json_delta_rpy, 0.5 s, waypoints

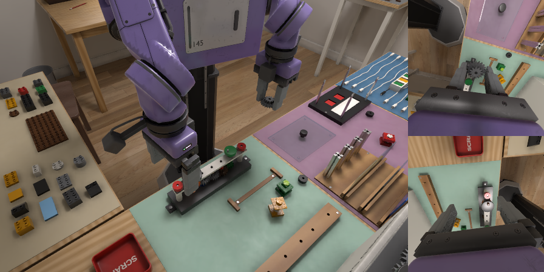R 495 -262 1009, 0 0 -100, -93 -35 0, 94. L 371 43 1006, 0 1 -100, 94 33 0, 42. Base. Camera 794 -322 1404, -65 27 -71, 39 92 0

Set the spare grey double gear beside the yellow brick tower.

{"right": {"position": {"x": -0.1, "y": 0.7, "z": 0.2}, "rotation": {"roll": 0.1, "pitch": -0.3, "yaw": -0.6}}, "left": {"position": {"x": -0.3, "y": 0.2, "z": 0.2}, "rotation": {"roll": 0.0, "pitch": -0.1, "yaw": 0.0}, "grip": 0.34}, "base": {"forward": -11.1, "left": 0.4, "turn_left": -4.9}}
